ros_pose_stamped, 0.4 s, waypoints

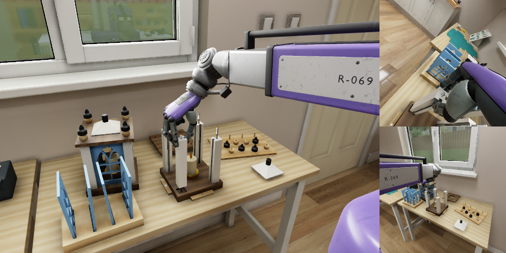R 586 217 207, -1 -1 -100, -7 100 -1, 20, tips 15 28 122, 24 63 123, 6 63 122, -8 29 69, -16 30 61. Base. Camera 20 427 550, 82 -35 -44, -38 -92 1
pose: {position: {x: 0.5857, y: 0.2168, z: 0.2073}, orientation: {x: 0.037, y: -0.999, z: 0.005, w: 0.006}}
gripper: {position: 0.0199}
thumb: {thumb_x: 0.0152, thumb_y: 0.0277, thumb_z: 0.1216}
index: {index_x: 0.0235, index_y: 0.0627, index_z: 0.1229}
middle: {middle_x: 0.0057, middle_y: 0.0625, middle_z: 0.1223}
ring: {ring_x: -0.0081, ring_y: 0.0285, ring_z: 0.0692}
little: {little_x: -0.0164, little_y: 0.0298, little_z: 0.0610}
base: {forward: 0.0000, left: 0.0000, turn_left: 0.000}

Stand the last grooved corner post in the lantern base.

pose: {position: {x: 0.5858, y: 0.2166, z: 0.1815}, orientation: {x: 0.040, y: -0.999, z: 0.007, w: 0.007}}
gripper: {position: 0.0051}
thumb: {thumb_x: 0.0173, thumb_y: 0.0460, thumb_z: 0.1152}
index: {index_x: 0.0225, index_y: 0.0527, index_z: 0.1199}
middle: {middle_x: 0.0054, middle_y: 0.0532, middle_z: 0.1185}
ring: {ring_x: -0.0085, ring_y: 0.0284, ring_z: 0.0678}
little: {little_x: -0.0155, little_y: 0.0299, little_z: 0.0628}
base: {forward: 0.0000, left: 0.0001, turn_left: 0.000}
